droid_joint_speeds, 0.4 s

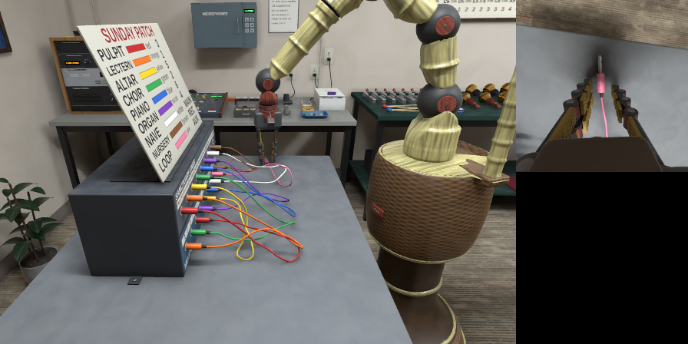R joints 24 13 34 92 -8 41 81, 527 -244 32, -3 -9 -100, -99 16 1, 32. Torso joints 183. Base. Camera 897 823 494, -27 -87 -42, -95 30 -1

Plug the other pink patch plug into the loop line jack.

[0.00, 0.03, 0.02, -0.01, -0.01, -0.04, 0.01, 0.76, 0.000, 0.000, 0.000, 0.000]
